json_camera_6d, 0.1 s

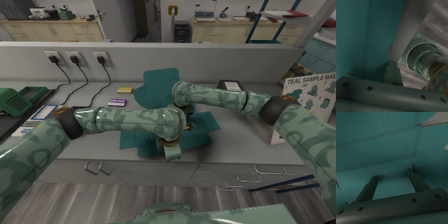R 53 44 585, -3 56 83, 97 -18 16, 76. L 8 168 453, 3 68 73, 23 70 -67, 0. Base. Head -5 49. Camera 483, 0 -66 -75
{"right": {"position": [0.053, 0.044, 0.585], "rotation": [-0.234, -0.811, 0.536, 0.972, -0.177, 0.157], "gripper": 0.076}, "left": {"position": [0.008, 0.168, 0.453], "rotation": [0.972, -0.188, 0.142, 0.235, 0.705, -0.670], "gripper": 0.000}, "base": [0.000, 0.000, 0.000], "head": [-0.083, 0.849]}

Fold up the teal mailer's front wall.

{"right": {"position": [0.053, 0.053, 0.595], "rotation": [-0.238, -0.808, 0.539, 0.971, -0.180, 0.158], "gripper": 0.076}, "left": {"position": [0.005, 0.143, 0.447], "rotation": [0.971, -0.211, 0.115, 0.233, 0.712, -0.662], "gripper": 0.000}, "base": [0.000, 0.000, 0.000], "head": [-0.081, 0.849]}
